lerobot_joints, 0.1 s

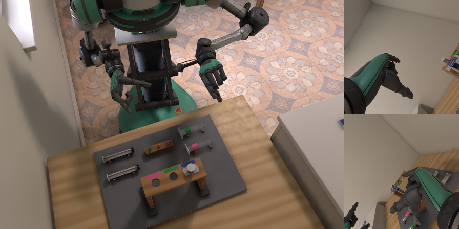R joints 6 12 -19 141 -8 -50 106, 499 -67 265, 64 77 -5, 77 -64 -5, 72, tips 15 -12 123, 15 106 124, 6 44 75, -10 40 66, -21 39 60. L joints 41 57 -44 133 -30 -57 56, 566 178 294, 91 22 -35, -41 36 -84, 72, tips 15 12 123, 15 -105 124, 6 -44 74, -10 -40 66, -22 -39 60. Torso joints 231. Base. Camera 1027 -22 1000, -52 6 -85, 17 98 -3
{"right_j1.pos": 5.9, "right_j2.pos": 11.7, "right_j3.pos": -19.0, "right_j4.pos": 140.6, "right_j5.pos": -7.6, "right_j6.pos": -50.2, "right_j7.pos": 106.5, "right_grip.pos": 75, "right_thumb_x.pos": 15.1, "right_thumb_y.pos": -12.3, "right_thumb_z.pos": 123.0, "right_index_x.pos": 15.4, "right_index_y.pos": 105.5, "right_index_z.pos": 123.8, "right_middle_x.pos": 5.9, "right_middle_y.pos": 43.8, "right_middle_z.pos": 74.7, "right_ring_x.pos": -9.7, "right_ring_y.pos": 39.8, "right_ring_z.pos": 66.5, "right_little_x.pos": -21.0, "right_little_y.pos": 39.1, "right_little_z.pos": 59.9, "left_j1.pos": 41.5, "left_j2.pos": 56.8, "left_j3.pos": -43.8, "left_j4.pos": 132.8, "left_j5.pos": -30.4, "left_j6.pos": -56.5, "left_j7.pos": 56.2, "left_grip.pos": 75, "left_thumb_x.pos": 15.1, "left_thumb_y.pos": 12.3, "left_thumb_z.pos": 123.0, "left_index_x.pos": 15.0, "left_index_y.pos": -105.4, "left_index_z.pos": 123.7, "left_middle_x.pos": 5.9, "left_middle_y.pos": -43.7, "left_middle_z.pos": 74.2, "left_ring_x.pos": -10.1, "left_ring_y.pos": -40.3, "left_ring_z.pos": 65.9, "left_little_x.pos": -21.7, "left_little_y.pos": -38.7, "left_little_z.pos": 60.2, "t1.pos": 230.6, "forward.pos": 0.0, "left.pos": 0.0, "turn_left.pos": 0.0}

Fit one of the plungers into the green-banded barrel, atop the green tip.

{"right_j1.pos": 5.9, "right_j2.pos": 11.8, "right_j3.pos": -19.0, "right_j4.pos": 140.6, "right_j5.pos": -7.5, "right_j6.pos": -50.1, "right_j7.pos": 106.5, "right_grip.pos": 75, "right_thumb_x.pos": 14.9, "right_thumb_y.pos": -12.0, "right_thumb_z.pos": 123.1, "right_index_x.pos": 15.4, "right_index_y.pos": 105.6, "right_index_z.pos": 123.9, "right_middle_x.pos": 5.9, "right_middle_y.pos": 43.4, "right_middle_z.pos": 74.9, "right_ring_x.pos": -9.8, "right_ring_y.pos": 39.7, "right_ring_z.pos": 66.2, "right_little_x.pos": -20.5, "right_little_y.pos": 38.5, "right_little_z.pos": 60.1, "left_j1.pos": 43.9, "left_j2.pos": 48.7, "left_j3.pos": -48.7, "left_j4.pos": 131.9, "left_j5.pos": -23.5, "left_j6.pos": -71.3, "left_j7.pos": 58.8, "left_grip.pos": 75, "left_thumb_x.pos": 15.0, "left_thumb_y.pos": 11.9, "left_thumb_z.pos": 123.1, "left_index_x.pos": 14.9, "left_index_y.pos": -105.7, "left_index_z.pos": 124.2, "left_middle_x.pos": 5.7, "left_middle_y.pos": -43.8, "left_middle_z.pos": 74.2, "left_ring_x.pos": -9.5, "left_ring_y.pos": -40.4, "left_ring_z.pos": 65.6, "left_little_x.pos": -21.3, "left_little_y.pos": -38.8, "left_little_z.pos": 60.5, "t1.pos": 230.4, "forward.pos": 0.0, "left.pos": -0.1, "turn_left.pos": 0.0}
